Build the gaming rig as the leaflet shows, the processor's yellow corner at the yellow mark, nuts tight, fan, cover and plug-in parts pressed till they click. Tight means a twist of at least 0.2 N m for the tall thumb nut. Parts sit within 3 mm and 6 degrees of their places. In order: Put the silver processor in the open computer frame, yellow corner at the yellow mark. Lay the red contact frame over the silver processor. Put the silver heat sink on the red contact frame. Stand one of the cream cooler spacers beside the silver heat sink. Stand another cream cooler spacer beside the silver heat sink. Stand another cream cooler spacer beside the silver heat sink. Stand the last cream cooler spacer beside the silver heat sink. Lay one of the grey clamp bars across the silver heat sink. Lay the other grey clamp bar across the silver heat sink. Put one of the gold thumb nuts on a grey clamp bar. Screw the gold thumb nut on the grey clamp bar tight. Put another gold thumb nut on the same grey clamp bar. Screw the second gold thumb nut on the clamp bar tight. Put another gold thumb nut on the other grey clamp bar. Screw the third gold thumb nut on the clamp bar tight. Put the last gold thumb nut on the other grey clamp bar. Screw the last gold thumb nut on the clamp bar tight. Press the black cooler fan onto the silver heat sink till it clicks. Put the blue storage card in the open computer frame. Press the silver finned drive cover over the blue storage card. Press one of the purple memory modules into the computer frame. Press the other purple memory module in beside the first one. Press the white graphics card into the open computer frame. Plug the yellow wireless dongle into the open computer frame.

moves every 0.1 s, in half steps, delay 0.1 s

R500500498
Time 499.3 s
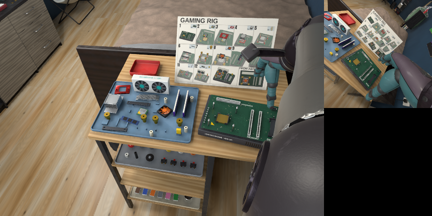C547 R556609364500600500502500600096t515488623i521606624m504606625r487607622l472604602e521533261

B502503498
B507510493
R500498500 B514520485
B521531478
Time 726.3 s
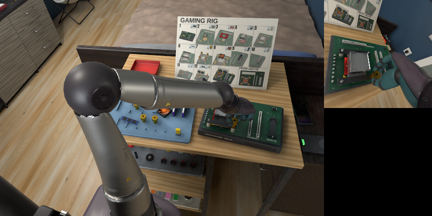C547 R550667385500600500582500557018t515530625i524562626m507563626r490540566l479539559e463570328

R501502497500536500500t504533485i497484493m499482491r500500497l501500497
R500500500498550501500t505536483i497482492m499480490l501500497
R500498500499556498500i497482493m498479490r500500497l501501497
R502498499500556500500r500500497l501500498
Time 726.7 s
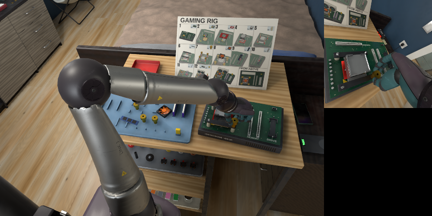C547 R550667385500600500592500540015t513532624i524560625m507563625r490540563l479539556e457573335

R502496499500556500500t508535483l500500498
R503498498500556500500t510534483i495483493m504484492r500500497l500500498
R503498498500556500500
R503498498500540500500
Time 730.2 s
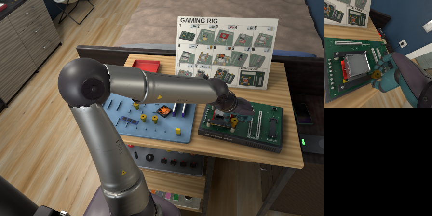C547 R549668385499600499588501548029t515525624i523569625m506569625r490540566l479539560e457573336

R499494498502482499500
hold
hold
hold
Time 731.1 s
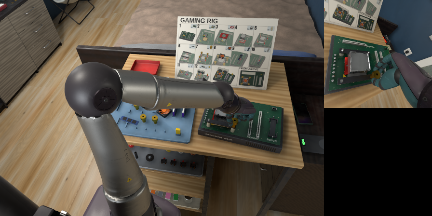C547 R550667385500600500581500558019t515529625i524563626m506564626r490540566l479539560e464570327

R502500499500536500500t505537482i498483493m499483491l501500497
R502498499500550500500t504535483r500500497
R502498499500556500500t505536483i497483494m499482492r500500497l501501497
R503498501500558500500
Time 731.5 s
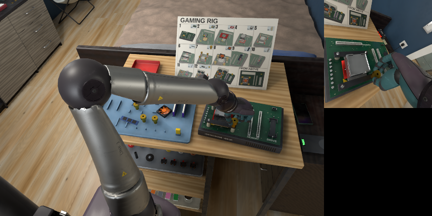C547 R549667385500600500591500541014t514533624i525561624m506563624r490540562l479539557e457573335

R503498501500558500500r500500497l500500498
R504498500500558500500t509535483i496484493l500500498
R503498498500556500500t512535483r500501497l500500498e444580593
R504498495500542500500
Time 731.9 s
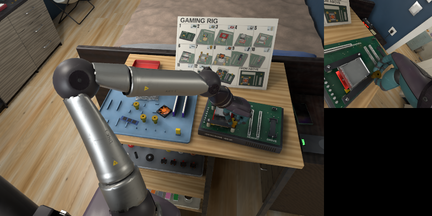C547 R549667386500600500600500509013t508533623i524559624m505563625r490540559l479540554e445583351

Rt516535482i497486494m501481491r500501498l500501498
hold
Rt518535483r499501499
hold
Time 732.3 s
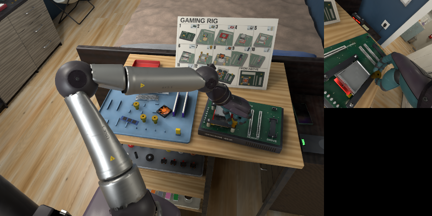C547 R550667386500600500600500496012t507533623i524559624m508563625r490541557l479541552e441590359

Rt518536482r499501499l500501499
hold
Rt519536482m497480490r500501499
Rt520536481
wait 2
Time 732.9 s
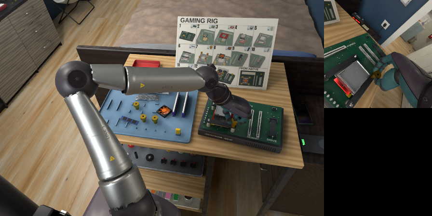C547 R549667385500600500600500496013t510533623i525559624m507563625r490543556l478542551e441591359

Rt518537481i496484493
hold
hold
Rt518537480
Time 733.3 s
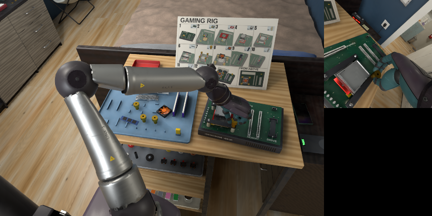C547 R549667385500600500600500496014t512533624i525559624m507563625r490543556l478542551e441590359

hold
Rt510520493i497492497m499490496
Rt498500500i500499500m500500501
Rt497498500i500502500m500502500
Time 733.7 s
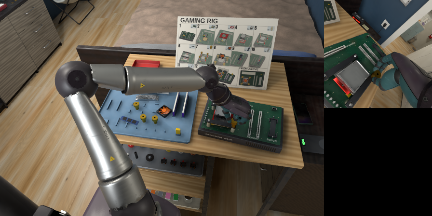C547 R549667385500600500600500496015t514532624i525560624m506563625r490543556l478542551e441590359

R502498496t498497500i500504500m501504500
Rt500493499i500508500m500507499r500499502l500499501
Rt502494499i499508500m500506500r500497503l501497503
Rt503496500i499504500m500502500r500498506l500499504
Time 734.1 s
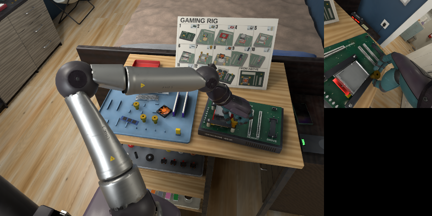C547 R550667385500600500600500495026t512526624i525566625m506569625r490542557l478541551e441591359

Rt502500501i499501501r500499504l500499503
R501500497500486500500r500500503l501499506
R501500497500462500500r500500502
R500500496500442500500r500500502
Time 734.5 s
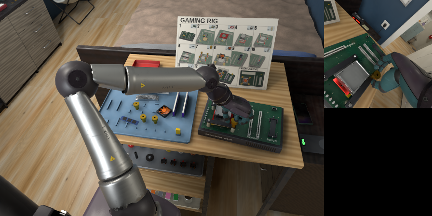C547 R550667385500600500600500499030t514524624i524569626m507569625r490540562l479539557e441590359

R500500496502430499500r500500502
R501500497502426499500r500500502
R501500497502424499500r500500502
R501496497502436499500r500500502
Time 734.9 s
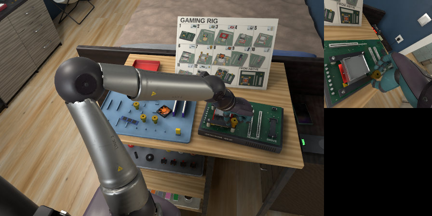C547 R550667385499600500593501537029t514525624i524569626m507569625r490540564l479539559e452577342

R501494497502460499500
hold
hold
hold
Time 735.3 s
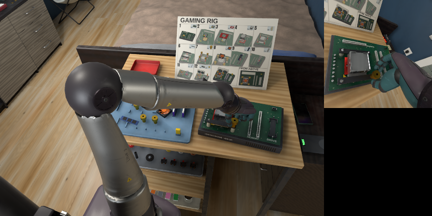C547 R550667385500600500582500558029t514525624i524569626m507569625r490540566l479539559e464570328

hold
Rt501512500i500488500m500489501
hold
Rt500506500i500493500m500490500
Rt501508497i499495498m499496498
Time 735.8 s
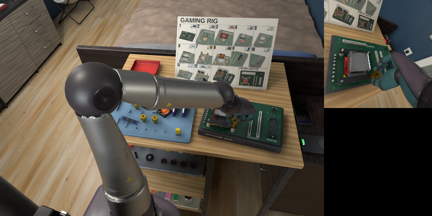C547 R550667385500600500582500558018t515529625i525562627m507563627r490540566l479539559e464570328

Rt502523491i497488495m499490494r500501498l500501498
Rt504534485i497483493m499485492r500500497l501500497
Rt505537483i496481492m499483491l501500497
Rt505538482i496480492m499482491r500500497l501500497
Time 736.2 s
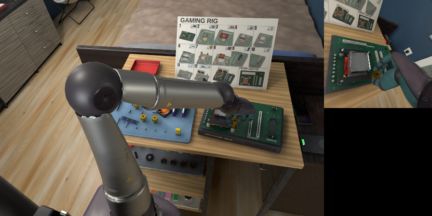C547 R550667385500600500582500558016t515531624i525561626m506562625r490540564l479539557e464570328

R500498500500510500500r500500497
R502498499500528500500t506538481i497479491l500500498
R502498499500544500500t507538482r500500497l500500498
R502498499500554500500
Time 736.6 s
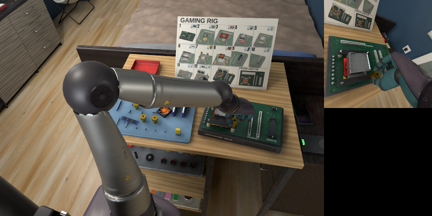C547 R550667385500600500586500551015t512531624i524561626m506562625r490540561l479539554e462571330

R502498499500556500500t509536483i496481492r500501497l500501498
R502498499500558500500i497483493m499482491e419568605
R502498496500558500500t508534484i497485494
R501498495500558500500r500501499l500501499
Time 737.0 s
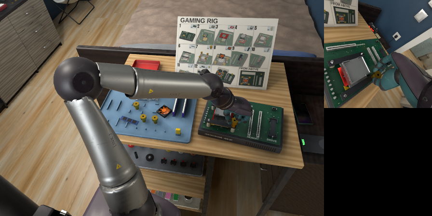C547 R549667386500600500598500521014t512532624i524558625m507563626r490541558l479540552e450578345

R501498495500548500500
R503498493498532501500t511533485i497487495m497480490l500501499
Rm497479490r499501499l500501499
Rt514533485m498478489
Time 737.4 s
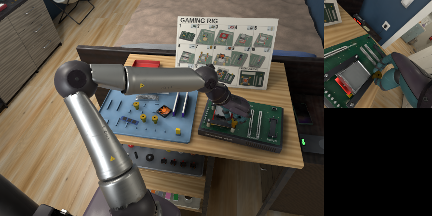C547 R549667386500600500600500497013t509533623i524557625m506565626r490542557l478541551e441590358

R502498492500502500500
R503498493
hold
Rt514532486r500501499
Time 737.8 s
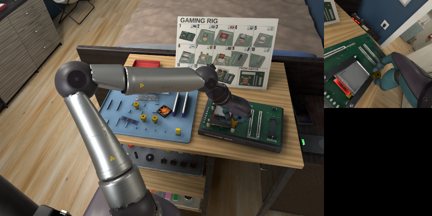C547 R550667386501600500600499495014t511532624i524558625m511564626r490542556l478542551e440590358

hold
Rt515532486i497488495m494479490
hold
Rt515532486
Rt514532485i497487494m500482491
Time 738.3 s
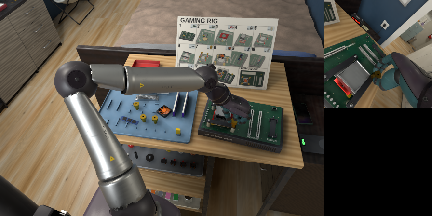C547 R549667386500600500600500496013t512532624i525558625m504562625r490543556l478542551e440590358

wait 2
Rt513534484i496485494
Rt513535483i495485494m500482491
Rt510527489i496488496m500486494
Rt504510497i498496498m500495498
R504496495t500499500i501501500m501501500
Rt500497500i501503500m500503500
Rt501496500i501505500m500505500
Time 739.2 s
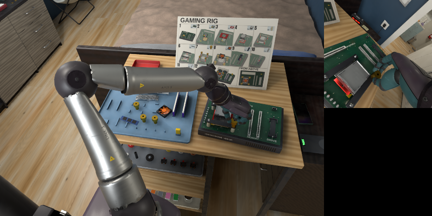C547 R550667385500600500600500496015t513531624i525559625m504563625r490543556l478542551e441590358

Rt502493500i500510500m501509500r500498504l500498504
R501500497t502493500i498510500m501504500r500499503l500499503
Rt501496500i498506500m501501500r500498507l501498506
R499498498t501500500i498501500m501499500r500499504l501499503
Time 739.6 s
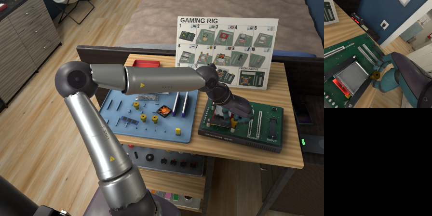C547 R550666385500600500600500495031t514524624i526569625m505571625r490541558l478540553e441590359

R499490498l500500502
R501480497r500500502l500500502
R501474497r500500502
R501476497r500500502
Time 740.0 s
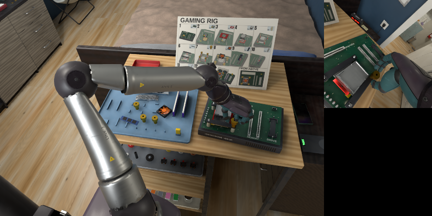C547 R550665385500600500600500495031t515523624i524570625m506570625r490540563l478540557e440590358

R501484497r500500502l501500502
Rr500500502
hold
hold
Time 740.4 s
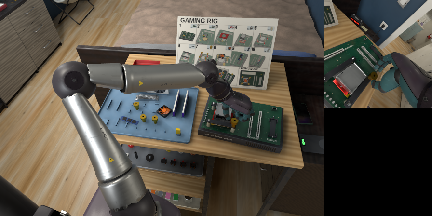C547 R550662385500600500600500495031t515523624i524570625m506570625r490540565l479539559e440590357

R488492503500492500500t500498500i500502500m500502500
R472484508500482500500
R444482515500464500500
R421486520500450500500
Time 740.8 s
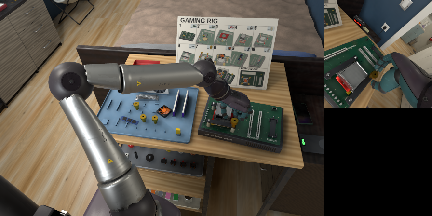C547 R547661386500600500600500501035t515522624i524571625m506571625r490540566l479539560e439588355

R398492529500436500500
R387498534500430500500
R379504536500426500500
R378508534499424503500
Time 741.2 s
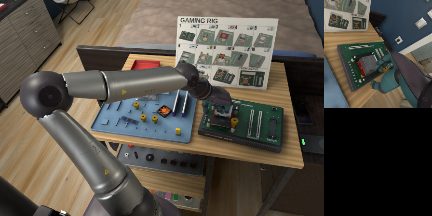C547 R530659391501600500593499536035t515522624i524572625m506572625r490540566l479539560e434580337

R378512534499422503500
R378516534499422503500
R377522537501424502500
R377528537501424502500
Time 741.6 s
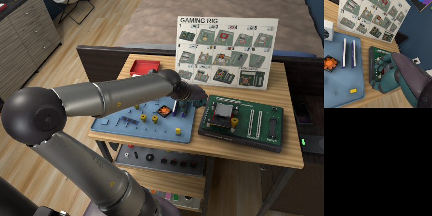C547 R509662398500600500568500573035t515522624i524572625m506572625r490540566l479539560e439573317

R377536537501424502500e585478460
R383542534500426500500e596480481
R404542528501440502500e584486500
R429536522501454502500e559492513
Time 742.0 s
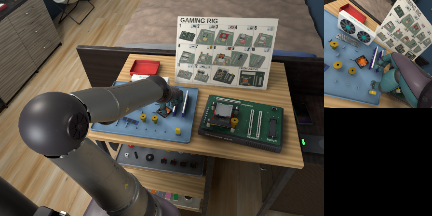C547 R489668404501600499531501595035t515522624i524572625m506572625r490540566l479539560e453569308

R451532516501468502500e526498524
R459532513503472501500e503502531
R464538510503478501500
R474544507501484502500
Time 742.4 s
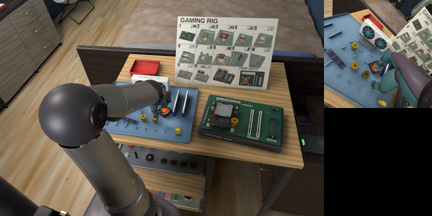C547 R480674407500600500510500599035t515522624i524572625m506572625r490540566l479539560e459568312

R485538502500490500500
hold
hold
hold
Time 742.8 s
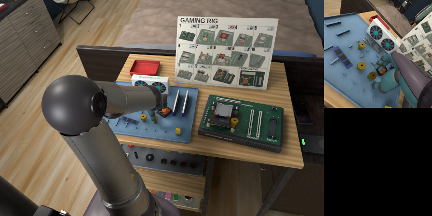C547 R477680408500600500504500600035t515522624i524572625m506572625r490540566l479539560e458569318

hold
R500510500501500502500
R500520500
R502526499
R502522496
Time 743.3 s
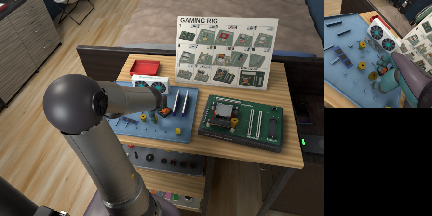C547 R476681408500600500504500600035t515522624i524572625m506572625r490540566l479539560e458569319

R502514496
hold
hold
hold
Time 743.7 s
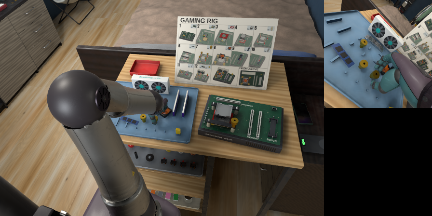C547 R477684408500600500504500600035t515522624i524572625m506572625r490540566l479539560e458569322

Rt500505500i500495500m500495500
hold
Rt500505500i500495500m500495500
Rt500504500i500495500m500495500
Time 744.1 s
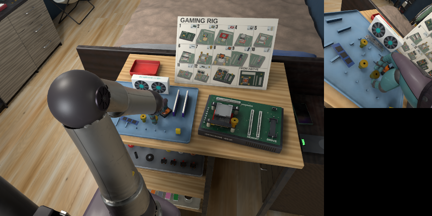C547 R477684408500600500504500600027t515526624i524567625m506567625r490540566l479539560e458569322

Rt500504500i500495500m500495500
Rt500504500i500495500m500495500
Rt500501500i500499500m500494500
Rt500499500m500494500
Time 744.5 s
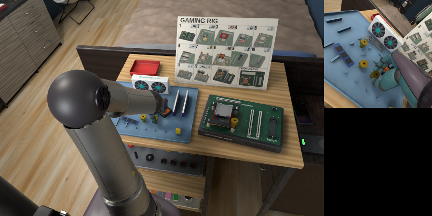C547 R477684408500600500504500600019t515529625i524563626m506562626r490540566l479539560e459569322

Rt500506499i499496499m500498499r500500499
Rt501514496i499493498m500497497r500500497l500500497
Rt501512497i499495499m500499498
R499494498t501512497i499495499m500496498r500500497
